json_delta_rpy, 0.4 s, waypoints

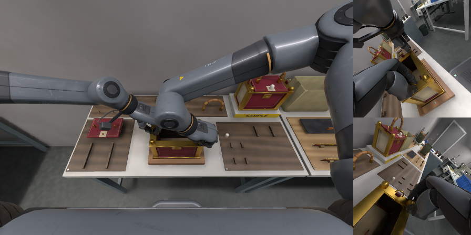R 353 -88 929, -1 0 -100, 2 -100 0, 11, tips 16 33 123, 25 61 124, 6 61 124, -13 40 61. L 393 87 927, 0 0 -100, 0 100 0, 0, tips 17 -37 123, 24 -52 124, 6 -53 124, -14 -43 56. Base. Head 0 55. Camera 121 0 1405, 57 0 -82, 0 -100 0

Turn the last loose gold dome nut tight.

{"right": {"position": {"x": 1.7, "y": -3.2, "z": 0.2}, "rotation": {"roll": 0.0, "pitch": -0.2, "yaw": -51.2}, "grip": 0.00, "thumb": {"thumb_x": 2.7, "thumb_y": 18.0, "thumb_z": -6.4}, "index": {"index_x": -1.1, "index_y": -10.5, "index_z": -3.9}, "middle": {"middle_x": 0.0, "middle_y": -8.6, "middle_z": -3.5}, "ring": {"ring_x": 0.0, "ring_y": 0.5, "ring_z": -2.6}}, "left": {"position": {"x": 1.0, "y": 1.1, "z": -4.9}, "rotation": {"roll": 0.1, "pitch": 0.2, "yaw": 0.3}, "thumb": {"thumb_x": 8.4, "thumb_y": -37.0, "thumb_z": -20.0}, "index": {"index_x": -2.0, "index_y": 21.7, "index_z": -11.9}, "middle": {"middle_x": 0.0, "middle_y": 18.4, "middle_z": -10.3}, "ring": {"ring_x": 0.1, "ring_y": 0.0, "ring_z": -0.1}}, "head": {"pan": 0.1, "tilt": 0.0}}
